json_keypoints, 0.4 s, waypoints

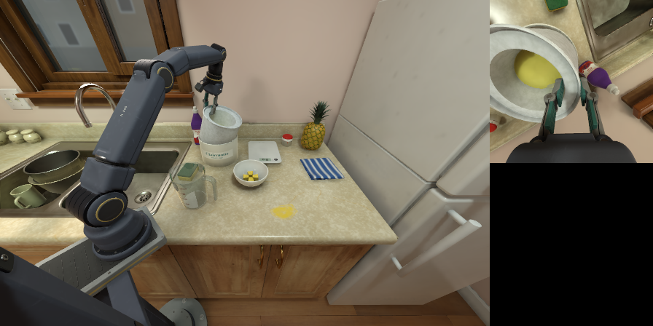R 588 248 256, -11 29 -95, -35 88 31, 27. Camera 172 -399 511, 57 56 -60, 71 -71 0
{"arm": {"points": [601.6, 213.7, 370.6, 596.7, 227.5, 249.2, 580.1, 269.1, 263.7]}}

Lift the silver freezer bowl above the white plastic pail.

{"arm": {"points": [595.8, 228.2, 362.1, 588.9, 246.5, 243.3, 581.7, 264.5, 248.2]}}
